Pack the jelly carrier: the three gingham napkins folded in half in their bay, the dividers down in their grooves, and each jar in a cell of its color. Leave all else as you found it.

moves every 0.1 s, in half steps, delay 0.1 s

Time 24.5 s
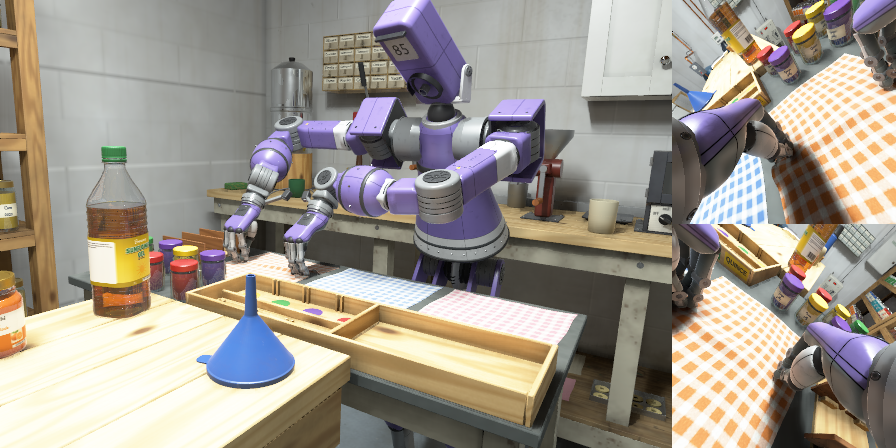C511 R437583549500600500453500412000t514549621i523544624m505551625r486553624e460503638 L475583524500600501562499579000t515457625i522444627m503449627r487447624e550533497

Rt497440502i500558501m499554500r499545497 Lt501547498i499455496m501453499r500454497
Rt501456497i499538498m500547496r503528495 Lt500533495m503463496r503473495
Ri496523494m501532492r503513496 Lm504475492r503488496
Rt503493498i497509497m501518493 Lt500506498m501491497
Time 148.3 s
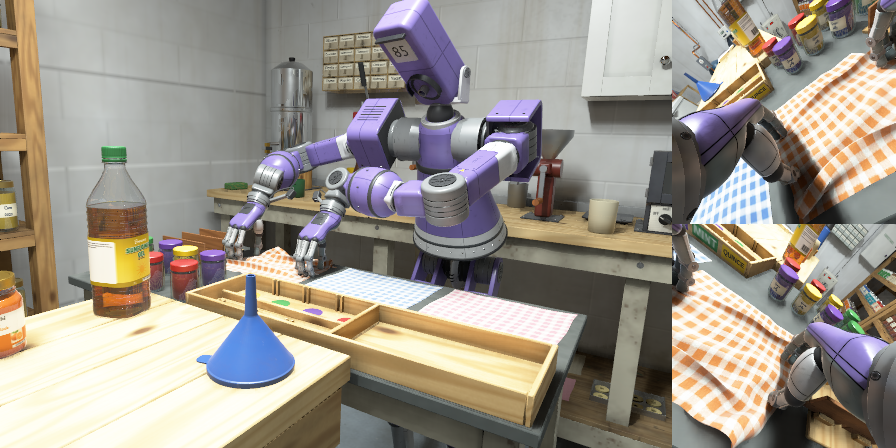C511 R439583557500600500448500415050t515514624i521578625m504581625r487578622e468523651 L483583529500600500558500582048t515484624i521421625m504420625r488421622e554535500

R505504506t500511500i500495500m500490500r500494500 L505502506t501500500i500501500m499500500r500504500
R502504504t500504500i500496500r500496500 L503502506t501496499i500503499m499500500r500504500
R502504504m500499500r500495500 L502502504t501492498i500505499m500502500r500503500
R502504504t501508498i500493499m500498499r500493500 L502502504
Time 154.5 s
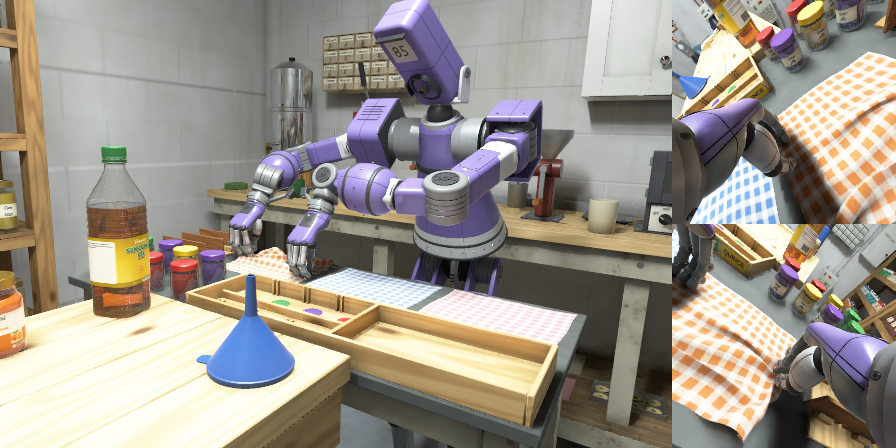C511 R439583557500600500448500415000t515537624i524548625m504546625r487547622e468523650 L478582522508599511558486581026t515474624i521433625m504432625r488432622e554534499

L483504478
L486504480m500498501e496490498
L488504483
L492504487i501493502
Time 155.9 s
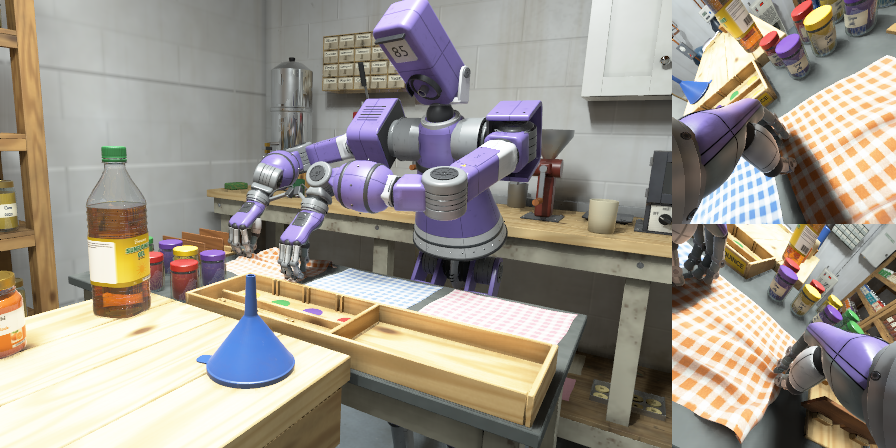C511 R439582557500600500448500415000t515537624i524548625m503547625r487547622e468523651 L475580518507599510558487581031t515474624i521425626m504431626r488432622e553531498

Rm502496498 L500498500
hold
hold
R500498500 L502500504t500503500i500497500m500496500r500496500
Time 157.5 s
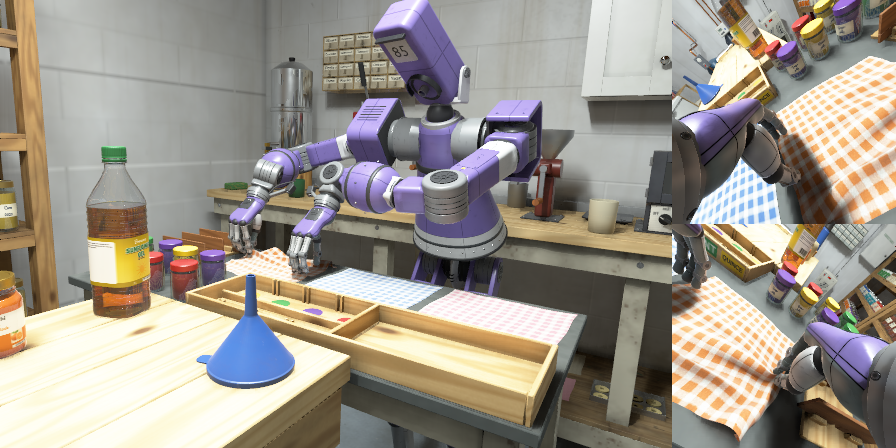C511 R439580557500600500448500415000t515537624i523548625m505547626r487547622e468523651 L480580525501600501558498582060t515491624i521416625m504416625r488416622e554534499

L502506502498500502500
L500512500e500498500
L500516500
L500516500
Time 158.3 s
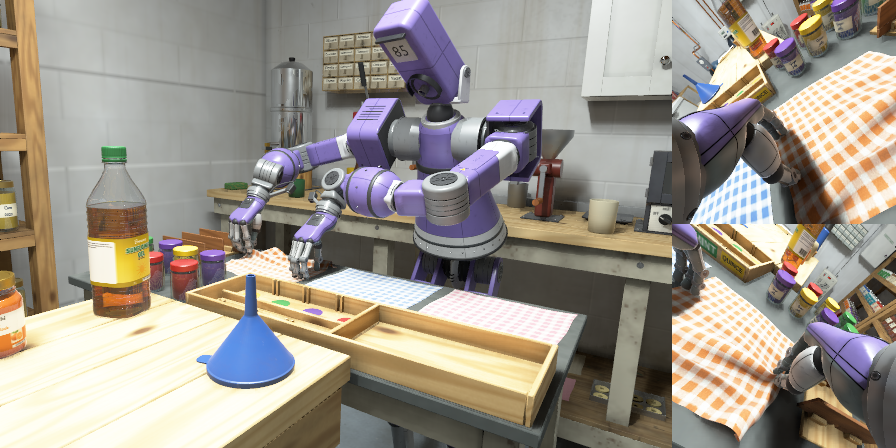C511 R439579557500600500448500415000t515537624i523548625m505547626r487547622e468523651 L480583526500600500558500582059t515491624i521416625m504417625r488416622e554535499

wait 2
L502504502t500493500i500506500m500505500r500505500
Lt500487500i500511500m500511500r500511500
L502504504i500512500m500512500r500512500
L503504506t500489500i500512500m500512500r500512499
L505504506t500490500i500506500m500509500r500506499
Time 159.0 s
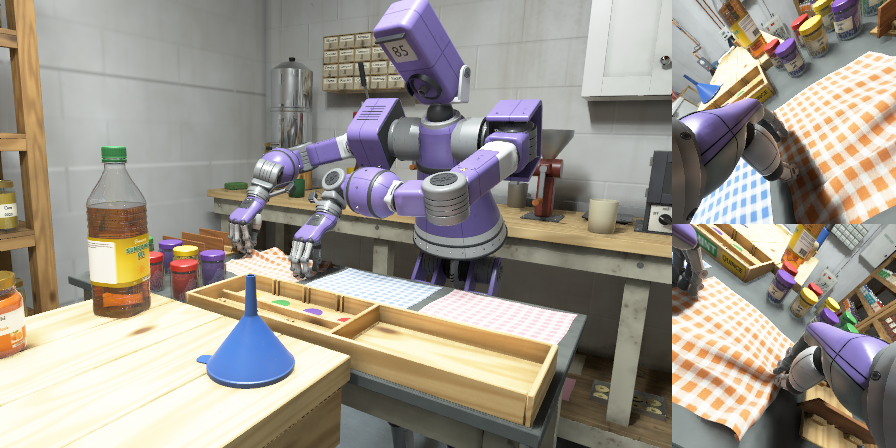C511 R439579557500600500448500415000t515537624i523548625m505547626r487547622e468523651 L480583526500600500558500582041t515480624i521422626m504427625r488426622e554535499

L505504506t500498500i500504499m499500500
L505504506t501494499i499508499m500501500r500503500
Lt501493498i499510498m500502499r500504500
L503504506
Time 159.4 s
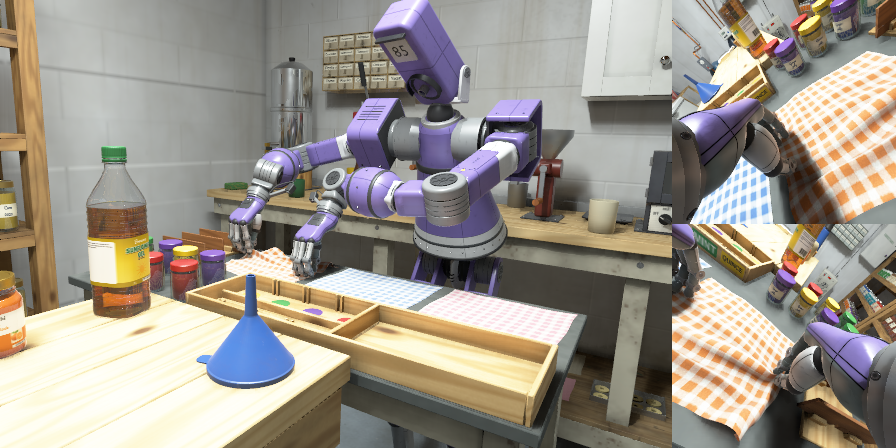C511 R439579557500600500448500415000t515537624i523548625m505547626r487547622e468523651 L481583526500600500558500582031t515474624i521426626m504431625r488432621e554535499

L505504506i500507499
Lt500497499m500501500r500502500
L504502504t500498500i500504500
Lm500501500
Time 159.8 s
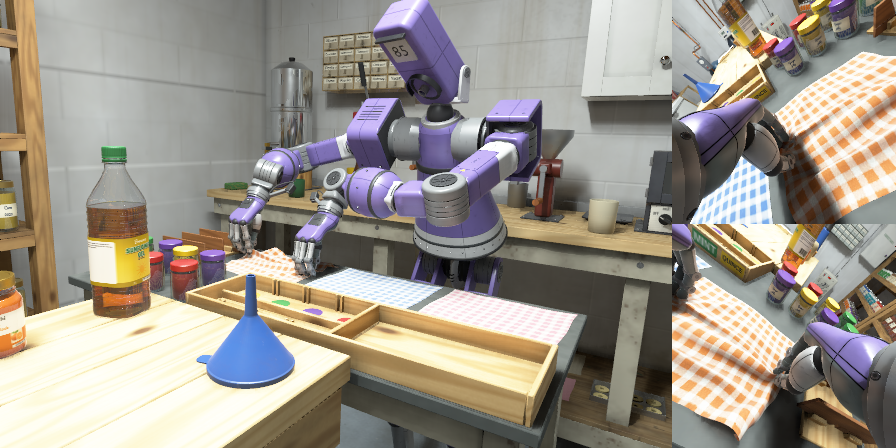C511 R439579557500600500448500415000t515537624i523548625m505547626r487547622e468523651 L481583527500600500558500582021t516469622i521431625m504434624r488435621e554535499

L503504506t500498500i500504499r500501500
L502504504i500505499m500502500r500502500
Lt500498500
hold
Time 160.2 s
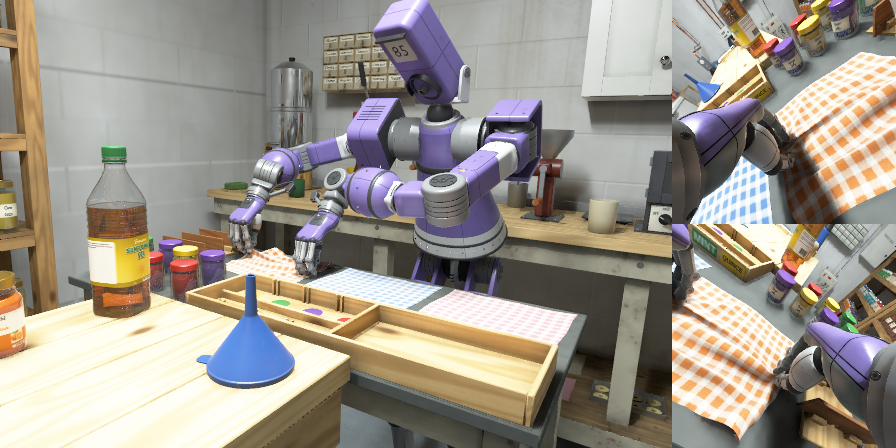C511 R439579557500600500448500415000t515537624i523548625m505547626r487547622e468523651 L481583528500600500558500582018t516467623i521432625m504436624r488438621e554535499

Li500505500m500501500
Lt500497499i500506499m500502500r500501500
L502502504t500492497i500509498m500503499
Lt500491497i500509498m500504499r500502500
L502502504
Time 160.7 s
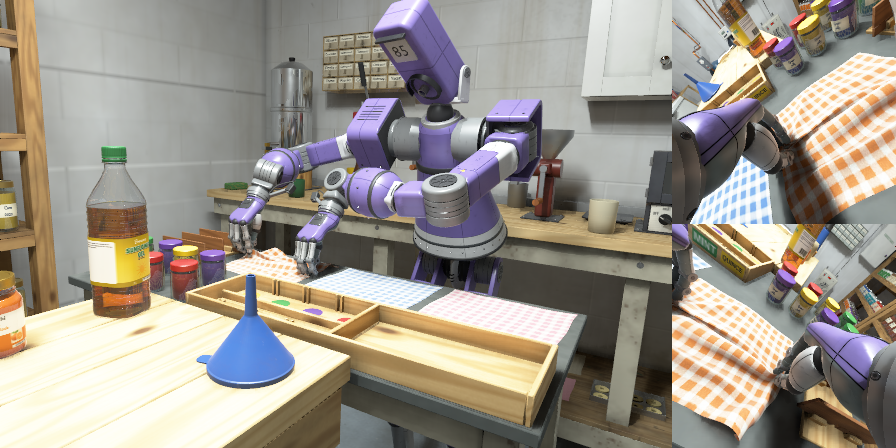C511 R439579557500600500448500415000t515537624i523548625m505547626r487547622e468523651 L482583528500600500558500582006t516460621i521439624m504439624r488439621e554535500

Lm500502500
L500500502t500497500i500503499m500502500r500502500
hold
Li500503499m500502500r500502500
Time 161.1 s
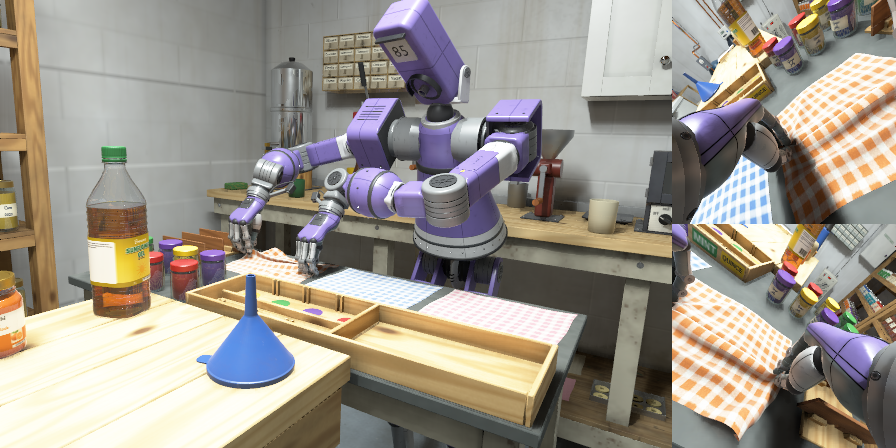C511 R439579557500600500448500415000t515537624i523548625m505547626r487547622e468523651 L482583528500600500558500582001t516457620i521441623m504441623r488441621e554536500

Lt500497499i500504499m500502500r500502500
hold
Lt500496499m500502500r500502500
Li499504499
Li499505499
L500500500t500495499m500502500r500501500
R500498500 L500496500
R500494500 L502492500i500506498r500501500
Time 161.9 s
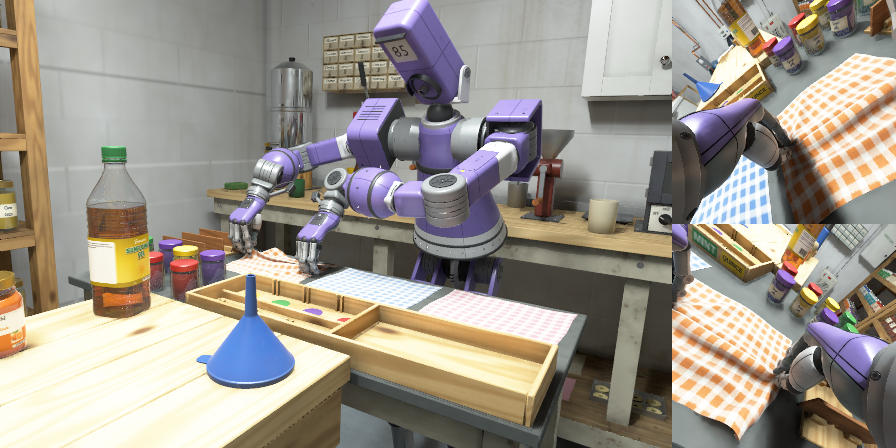C511 R439579557500600500448500415000t515537624i523548625m505547626r487547622e468523651 L482583528500600500558500582000t516457621i521442624m504444624r488444621e554535500

R500492500 L502488500t501494498m500503499r500502500
R500490498 L500484498
R498490498 L500482498i500506499
R498488498 L500480500
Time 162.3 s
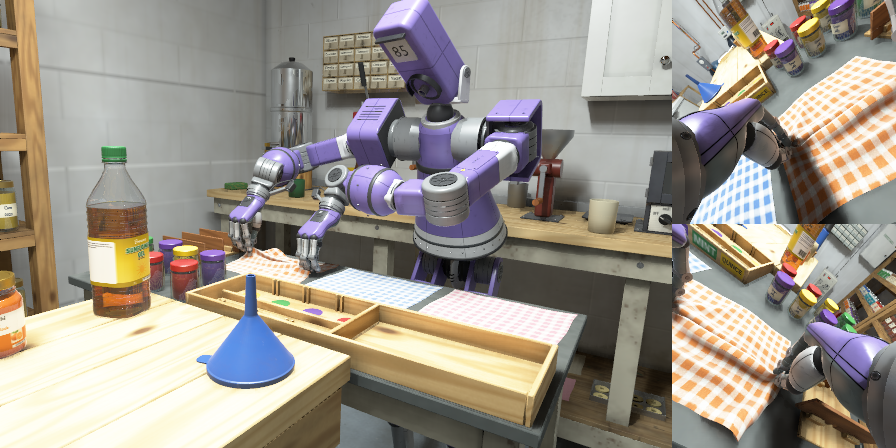C511 R439578557500600500448500415000t515537624i523548625m505547626r487547622e468523651 L482580528500600500558500582000t516457622i521443624m504446624r488446621e554534499

R500490500 L502480500t500493498
R500488500 L500480500i499507498m500502500r500501500
R500488500 L500482500498500500500
R500490500 L500484500t501492497m500503499r500502500
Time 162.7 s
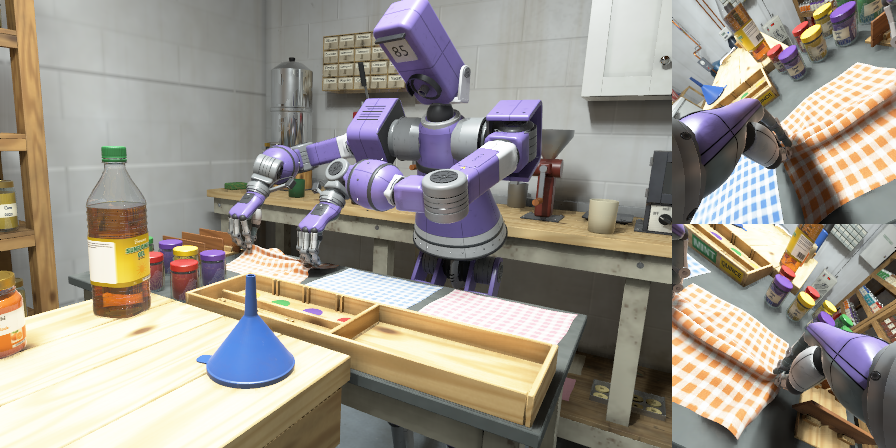C511 R439575557500600500448500415000t515537624i523548625m505547626r487547622e468523651 L482576528500600500558500582000t516457622i521443625m504446624r488447621e554533499

R500492500 L502486500t501491497i500508497
L502490500
R500496498
Lr500501500
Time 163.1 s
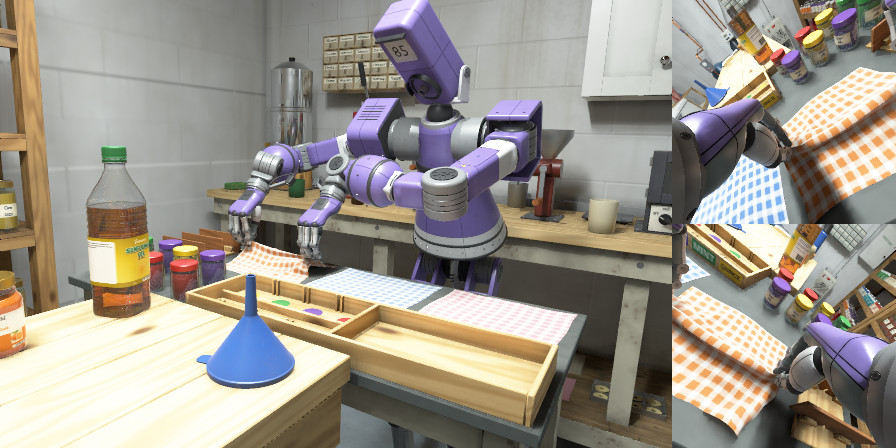C511 R439574557500600500448500415000t515537624i523548625m505547626r487547622e468523651 L482574528500600500558500582000t516457622i521443625m504447624r488448621e553532498

Lm501503499
hold
R500498500 L500498500e498492496
R500488500 L500488500m500503499e495482494
R500476500 L500476500e493472493
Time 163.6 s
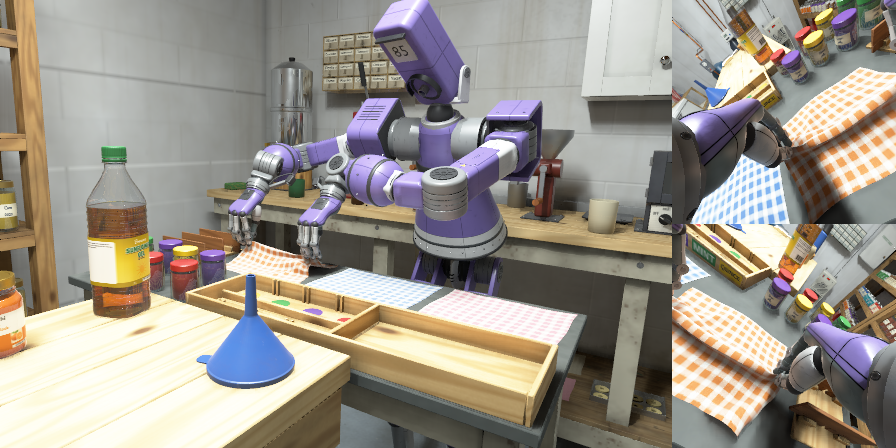C511 R439574557500600500448501415000t515537624i523548625m505547626r487547622e468523651 L482574528500600500558500582000t516457622i521443625m505447624r488449621e553530498

R500462500 L498460500e491458491
R498454500 L498452498t500491496e491446489
R498450500 L500448498e493442489
R498450500500500500500 L500450498e493438491
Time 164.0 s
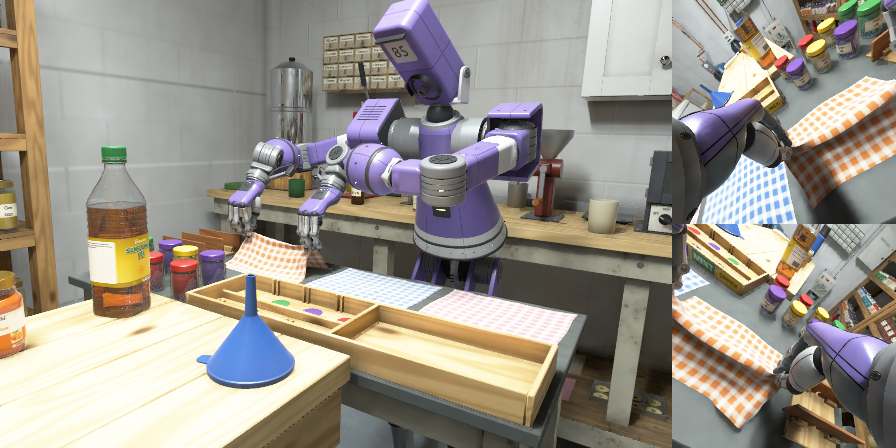C511 R438565557500600500448500415000t515537624i523548625m505547626r487547622e468522651 L482565528500600500558500582000t516457622i521443625m504447624r488449621e551520496

R500450498498500500500 L500450498500500500500e493436493
R500448496498500502500 L500448498498500502500e495436494
R504448496496500502500 L502448496496500502500e499436494
R505450493494500505500 L505450491494500505500e505436493
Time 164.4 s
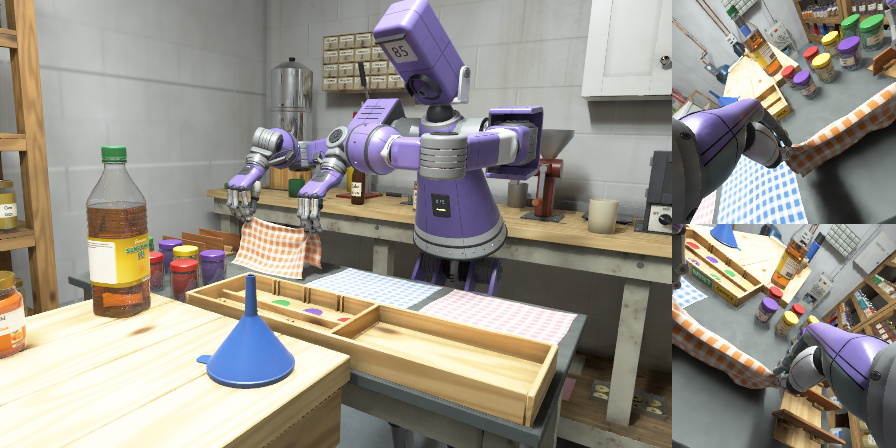C511 R438555556499600499448499415000t515537624i523548625m505547626r487547622e467521650 L482555528499600499558502582000t516457622i521443625m504447624r488449621e550507495

R509454489493500505500 L509452489494500505500e509436493
R510452485493500505500 L511452487493500505500e513432492
R511464489494500503500 L511464487494500503500e511450495
R507472491496500502500 L507472491496500502500e510462497
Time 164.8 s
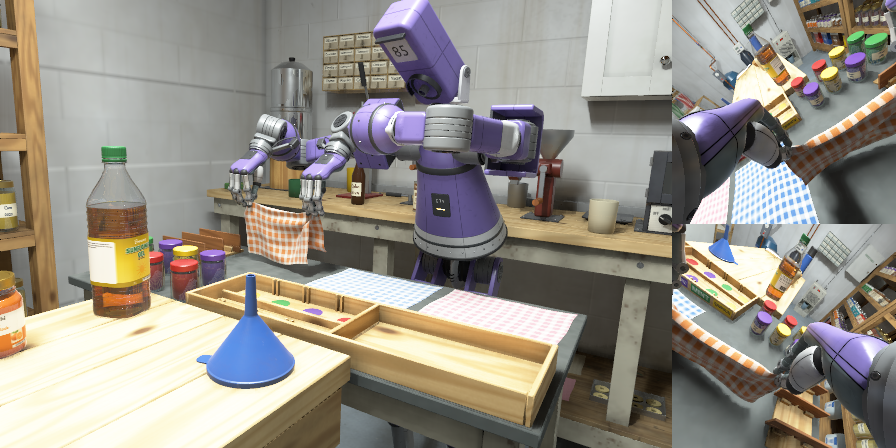C511 R440545554496600494448493415000t515537624i523548625m505547626r487547622e466520649 L484545525496600494558508581000t516457622i521443625m504447624r488449621e553495493

R504486496 L504486496
R500496498
hold
hold
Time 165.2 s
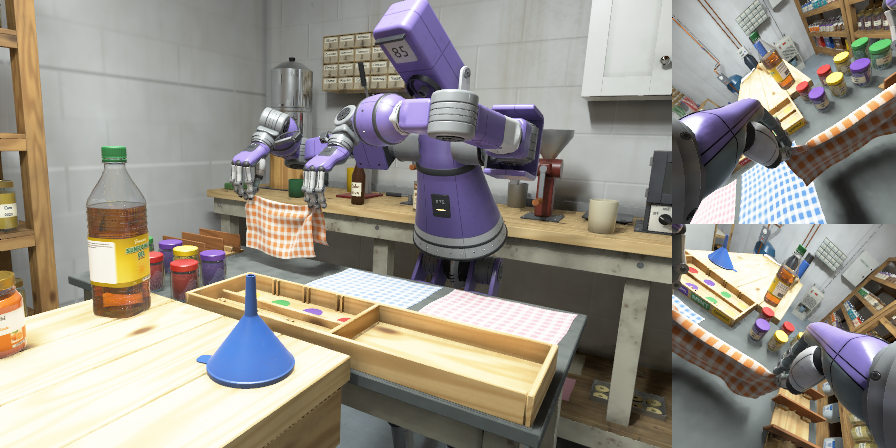C511 R441543553495600493448491415000t515537624i523548625m505547626r487547622e465519648 L485542524495600493558509581000t516457622i521443625m504447624r488449621e553492493

R500500500
hold
hold
hold
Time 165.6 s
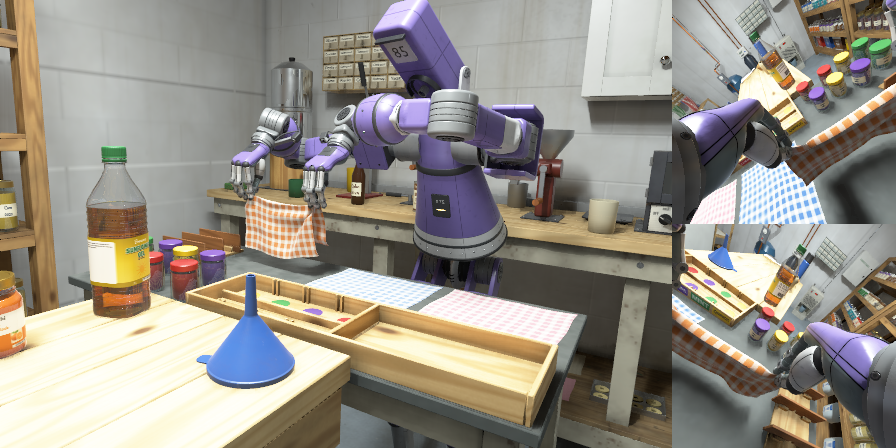C511 R441543553495600493448492415000t515537624i523548625m505547626r487547622e465519648 L485542524495600493558509581000t516457622i521443625m504447624r488449621e553492493

hold
hold
hold
hold
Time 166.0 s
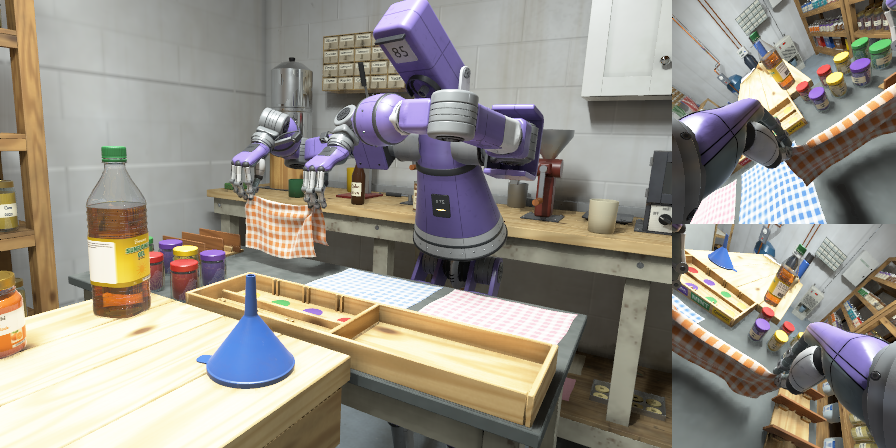C511 R441543553495600493448492415000t515537624i523548625m505547626r487547622e465519648 L485542524495600493558509581000t516457622i521443625m504447624r488449621e553492493

hold
hold
hold
hold
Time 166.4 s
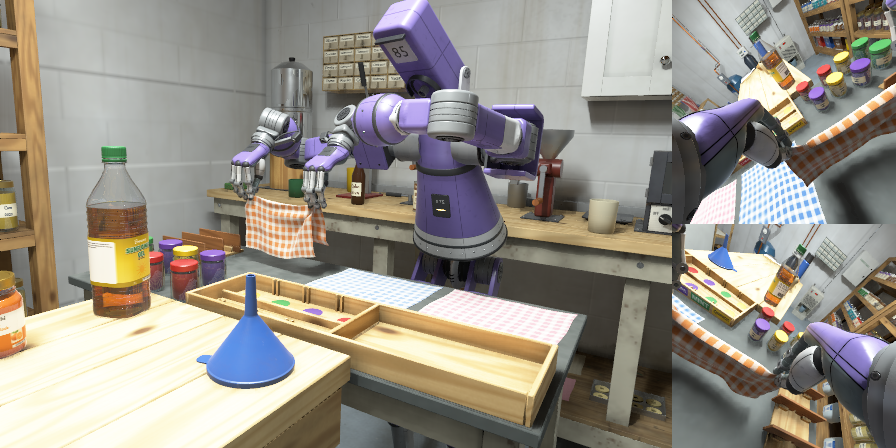C511 R441543553495600493448492415000t515537624i523548625m505547626r487547622e465519648 L485542524495600493558509581000t516457622i521443625m504447624r488449621e553492493

hold
hold
hold
hold
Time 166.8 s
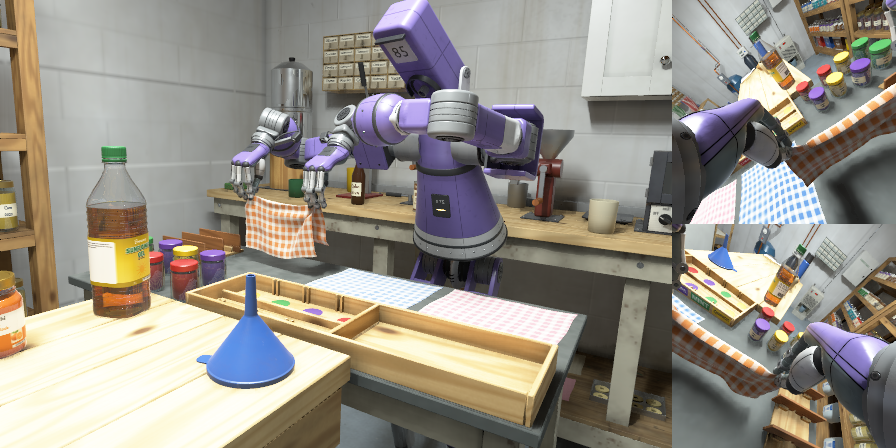C511 R441543553495600493448492415000t515537624i523548625m505547626r487547622e465519648 L485542524495600493558509581000t516457622i521443625m504447624r488449621e553492493

hold
B500502500
B501507500
B503514500
B504521500
B505528500
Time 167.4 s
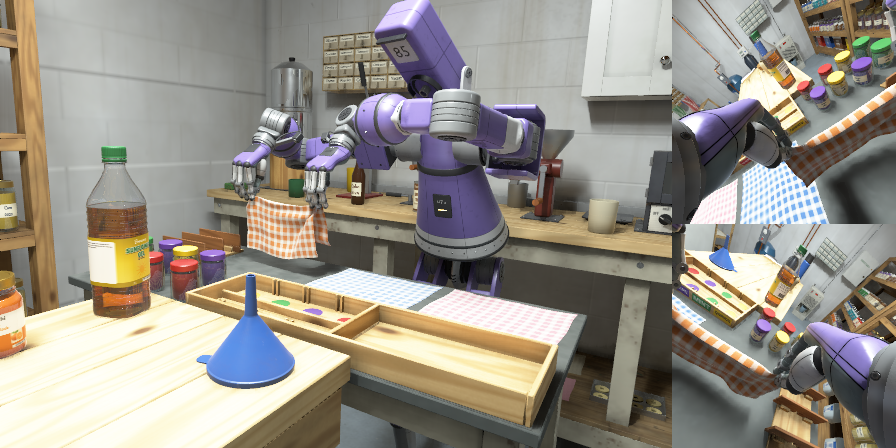C511 R443543551496600493448491415000t515537624i523548625m505547626r487547622e469519645 L487542522495600493558509581000t516457622i521443625m504447624r488449621e557492489

B506532500
B507534500
B507534500
B506534501
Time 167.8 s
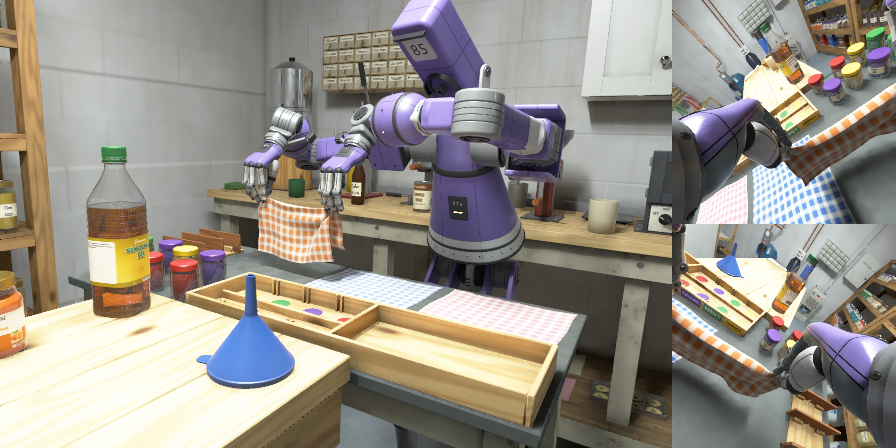C511 R453543541495600493448492415000t515537624i523548625m505547626r487547622e478519635 L497542512495600493558509581000t516457622i521443625m504447624r488449621e567492480

B506531501
B505527500
B504521500
B502514500
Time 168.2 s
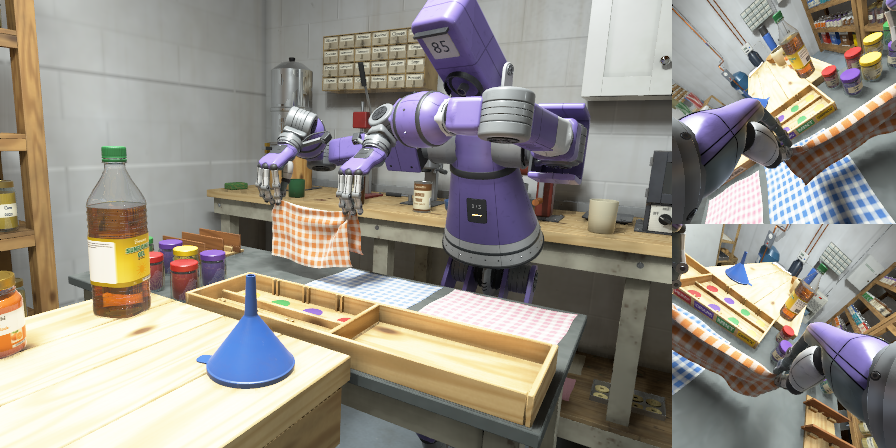C511 R462542532495600493448492415000t515537624i523548625m505547626r487547622e487519627 L506542503495600493558509581000t516457622i521443625m504447624r488449621e575492471

B501506500
hold
hold
hold
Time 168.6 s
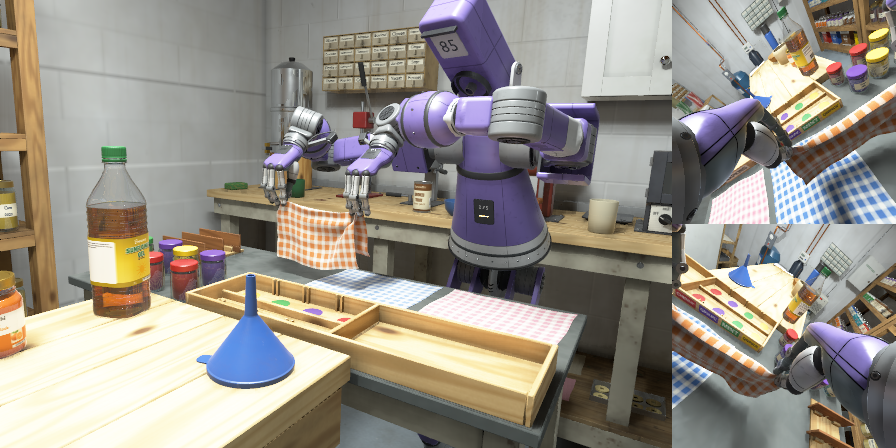C511 R463543531495600493448492415000t515537624i523548625m505547626r487547622e488519626 L508542502495600493558509581000t516457622i521443625m504447624r488449621e576492470

hold
hold
hold
hold
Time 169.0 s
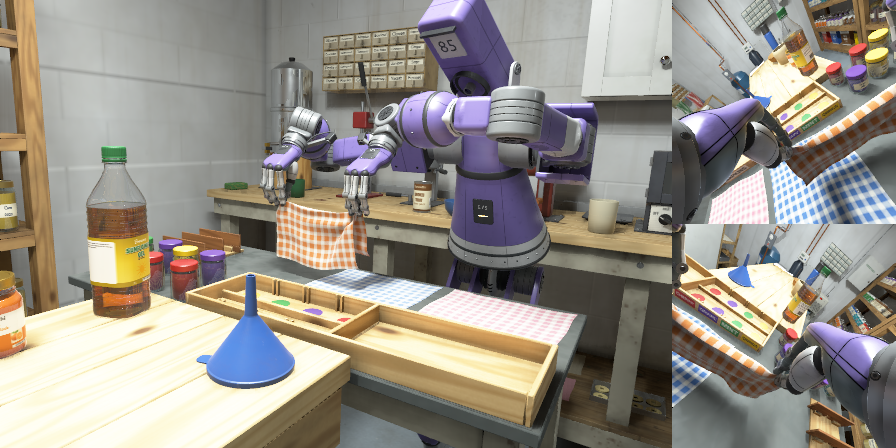C511 R463543531495600493448492415000t515537624i523548625m505547626r487547622e488519626 L508542502495600493558509581000t516457622i521443625m504447624r488449621e576492470

hold
hold
hold
Re499516494
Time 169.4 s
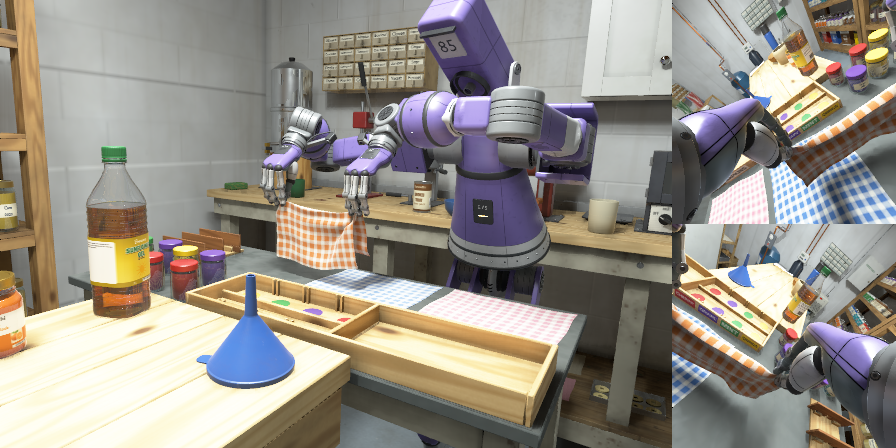C511 R463543530495600493448492415000t515537624i523548625m505547626r487547622e488519626 L508542501495600493558509581000t516457622i521443625m504447624r488449621e576492470

Re499526488
Re500536486
Re500538484
Re500540480
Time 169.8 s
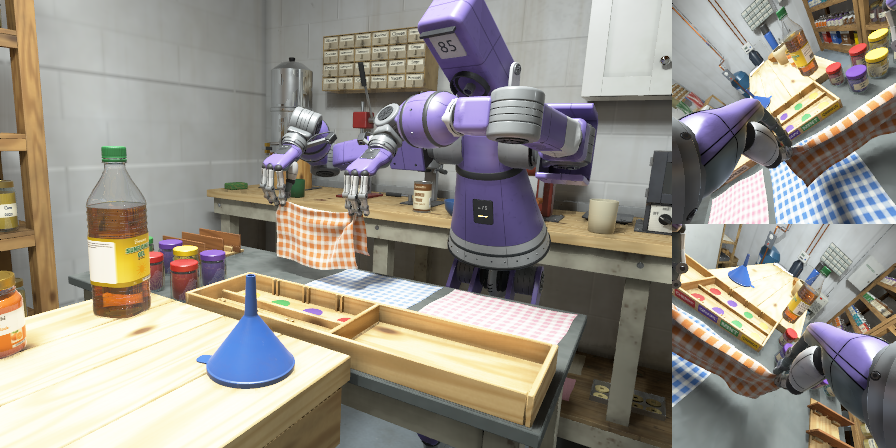C511 R463542531495600493448491415000t515537624i523548625m505547626r487547622e488526623 L508542501495600493558509581000t516457622i521443625m504447624r488449621e576492470

Re501544478
Re503548475
R502500498e503548470 L502500498
R511500489500500500500e497528474 L511500489
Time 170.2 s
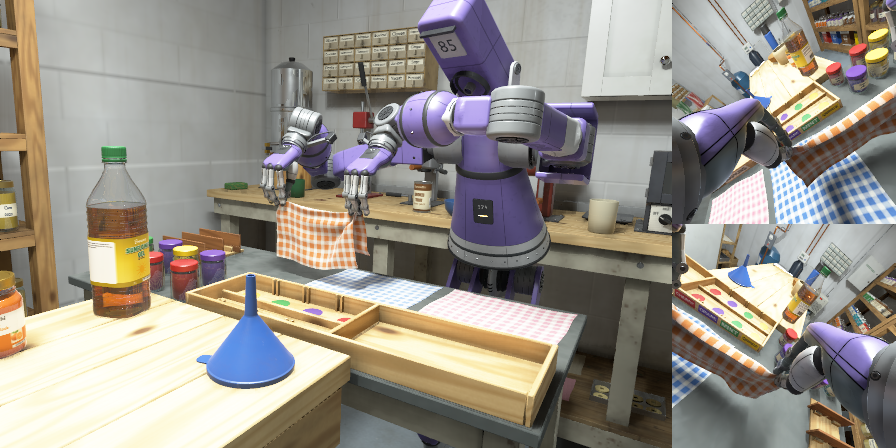C511 R463543531495600493448491415000t515537624i523548625m505547626r487547622e488535618 L508542501495600493558509581000t516457622i521443625m504447624r488449621e577492470

R523496475498500502500 L523496475498500502500
R539492457496500502500 L539492457496500502500
R550490444494500503500 L550490444494500503500
R555488435494500503500 L555490437494500503500
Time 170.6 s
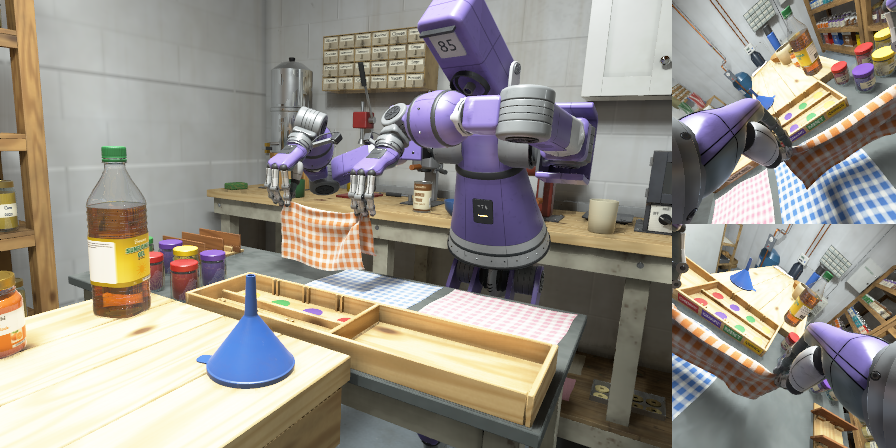C511 R469542524494599491448489415000t515537624i523548625m505547626r487547622e484531614 L513541495494599491557511581000t516457622i521443625m504447624r488449621e585492464

R553490438494500503500e465454460 L553492438496500502500e571492456
R551492438494500503500 L553492436496500502500e578492457
R551492434492500503500 L551492434494500503500e576494463
R549494434492498503500e485538405 L549494434494500503500e577498469
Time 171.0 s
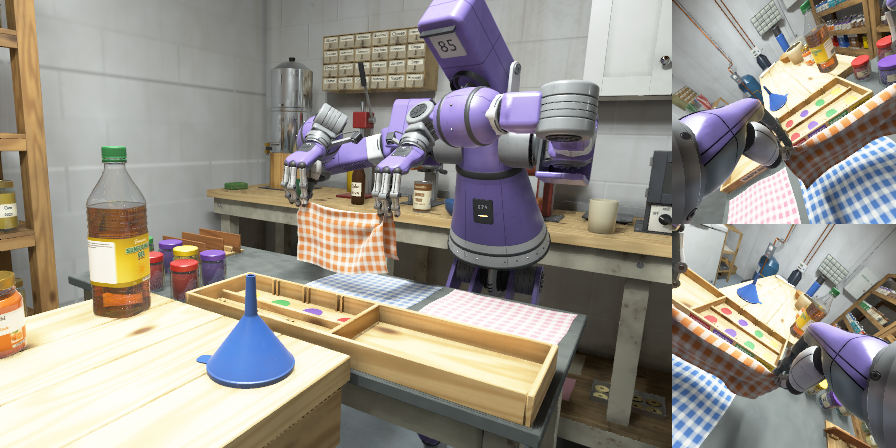C511 R480540511492599488448485416000t515537624i523548625m505547626r487547622e478529602 L524540482491599488557515581000t516457622i521443625m504447624r488449621e600491455

R549494434494498503500e489532405 L547496434494498503500e579502471
R547494434494500503500 L547496434496498502500e582502475
R549496432494500503500 L547498432496500502500e582504481
R548498430494500503500 L548496430494500505500
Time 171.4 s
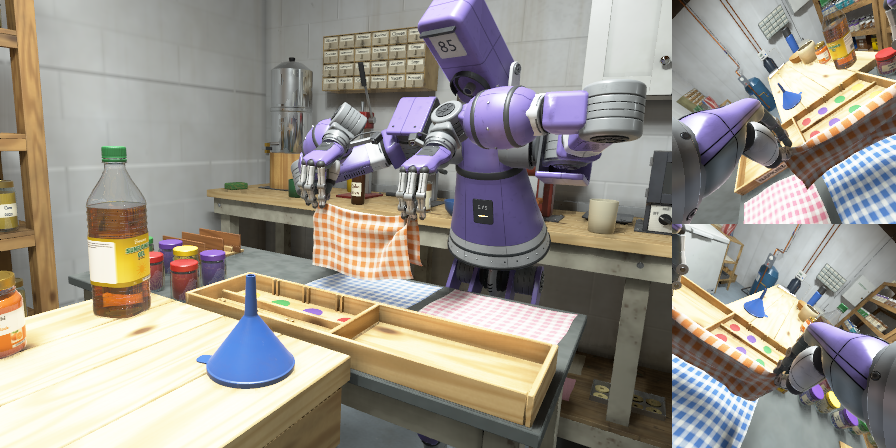C511 R490539498490598483449481416000t515537624i523548625m505547626r487547622e478535581 L534539469489598485557519580000t516457622i521443625m504447624r488449621e617491450

R548498428494500505500 L548496428494500505500
R548496428 L548498428494500503500
R546496428496500502500 L546498426496500502500
R542498427494500503500 L544498427496500502500e579506505
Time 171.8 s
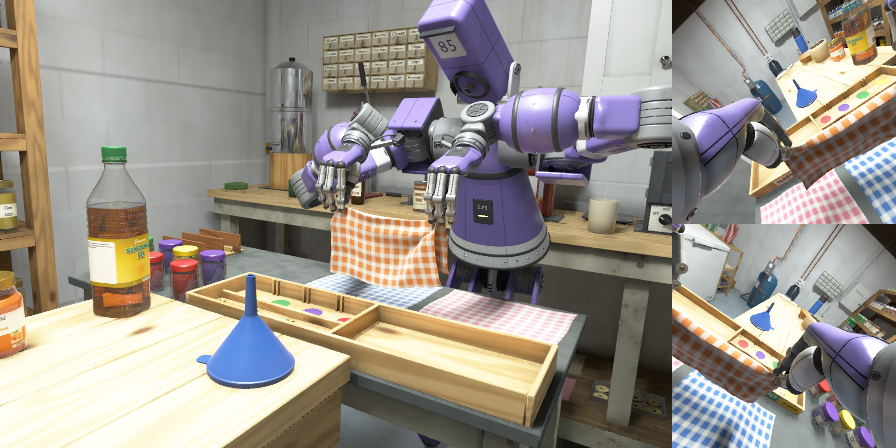C511 R500538483488597480449477417000t515537624i523548625m505547626r487547622e482539561 L544538454487597481556523579000t516457622i521443625m504447624r488449621e635494449

R542500425494500503500 L542498425494500505500
R540498425494500503500 L538498425494500505500
R536500425494498503500 L536500425496498502500
R528500426494498505500 L530498426494498503500
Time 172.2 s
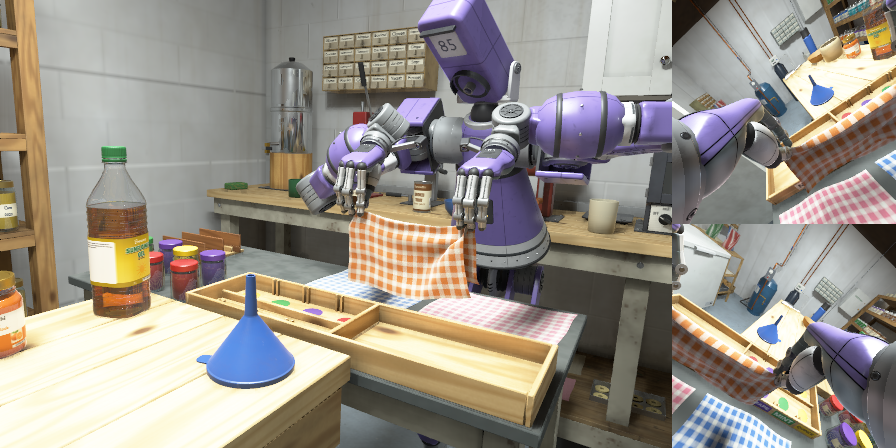C511 R508537467486596477450473418000t515537624i523548625m505547626r487547622e488539546 L552538438484596478556527579000t516457622i521443625m504447624r488449621e649496451

R524500429494500505500 L524498427494500505500
R520500427494500503500 L520500425494500505500
R516500426492500503500e523488455 L516500426e523504507
R509500420 L511502420496500502500e513498505
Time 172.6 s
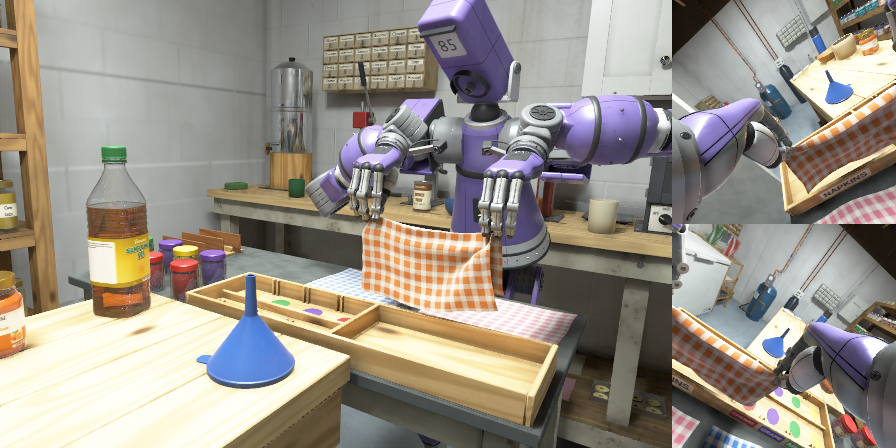C511 R513537452484595474451469418000t515537624i523548625m505547626r487547622e494537535 L557537423482595475555531578000t516457622i521443625m504447624r488449621e656498453

R505500417494500503500 L505500417494500505500
R500500413494500503500 L500500413494500505500
R492504414494500503500 L494502414494500505500
R483502419494500503500 L485502419
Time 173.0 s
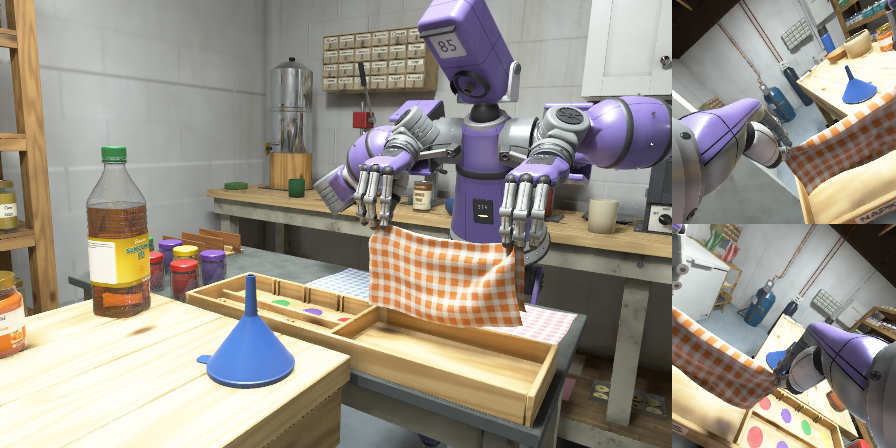C511 R514538435482594471451466420000t515537624i523548625m505547626r487547622e501534526 L558538406480594472554534577000t516457622i521443625m504447624r488449621e655499452

R473502425494500503500 L475502424494500503500
R464502430492500503500 L466504429494500503500
R458506432 L460508432e442504486
R454510433494500503500 L454510433496500504500e434500487
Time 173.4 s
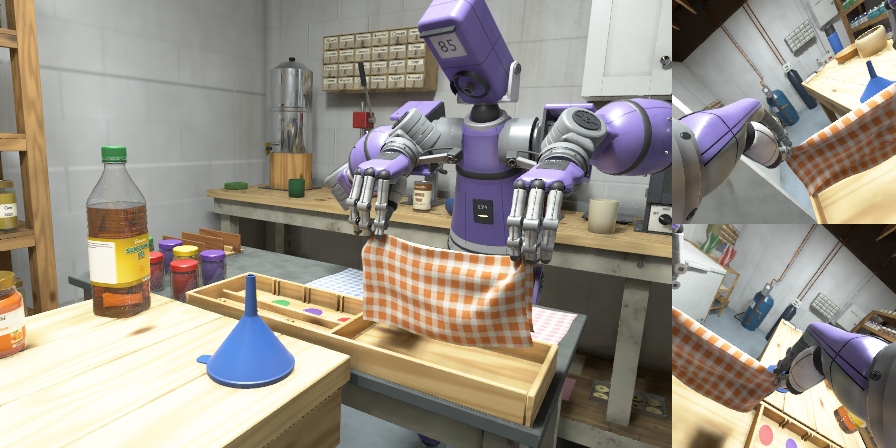C511 R509538419480593468452462421000t515537624i523548625m505547626r487547622e506530520 L553538390479593469554537576000t516457622i521443625m504447624r488449621e645500450

R454512433 L452510435
R460508446494498503500 L460508448496500502500
R469506461 L472508463
R484504482 L484504480
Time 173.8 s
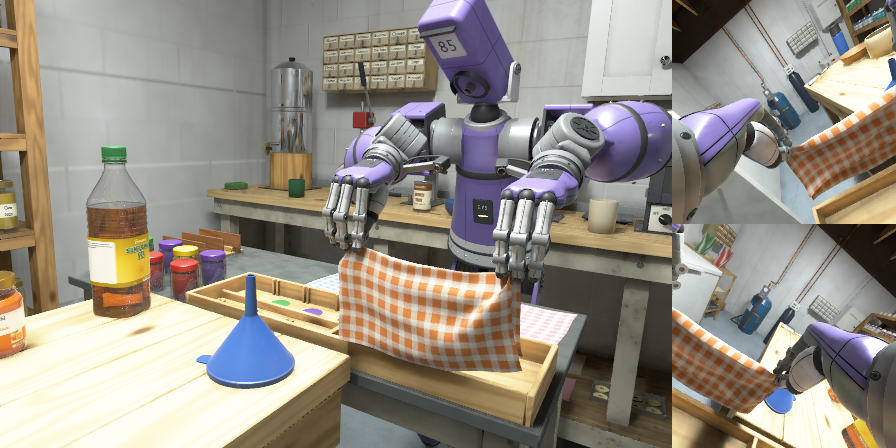C511 R500540407479592466453460421000t515537624i523548625m505547626r487547622e511525514 L545540378477592468553539575000t516457622i521443625m504447624r488449621e633501448

R495500493
R498500500 L498500500498498502500
hold
L500500500498500500500
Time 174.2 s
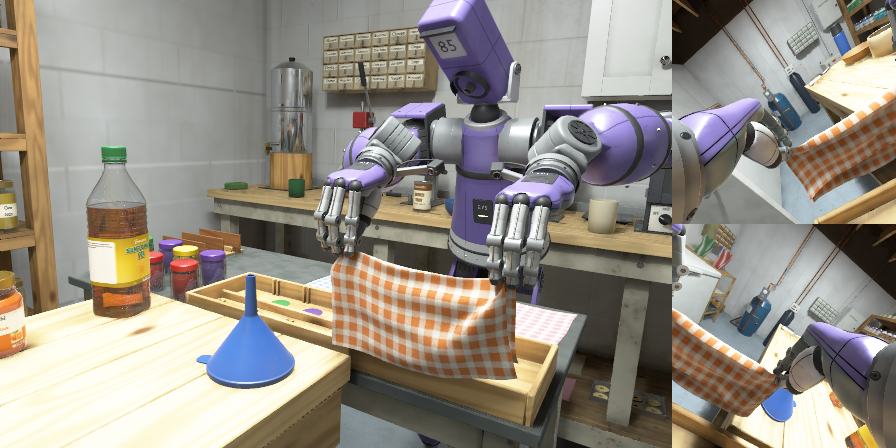C511 R499540405479591465453459422000t515537624i523548625m505547626r487547622e512524514 L543540376477591467552541575000t516457622i521443625m504447624r488449621e632502448

L500500500
hold
hold
hold
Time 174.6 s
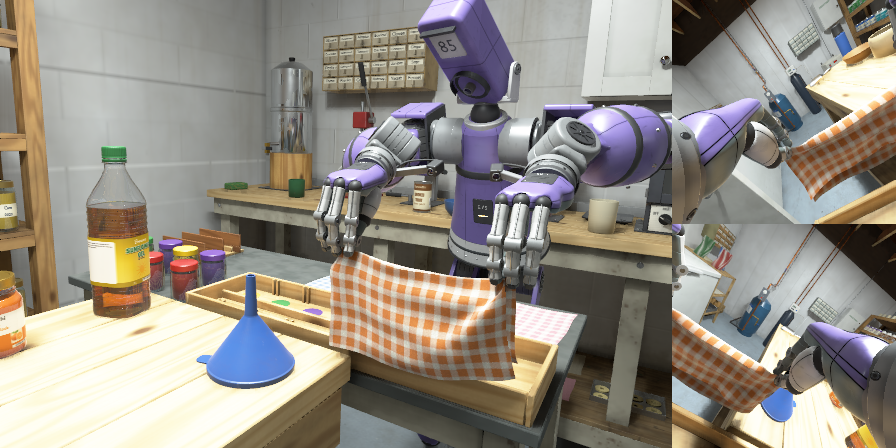C511 R499540405479591465453459422000t515537624i523548625m505547626r487547622e512524514 L543540376477591466553541575000t516457622i521443625m504447624r488449621e632502448

hold
hold
hold
hold
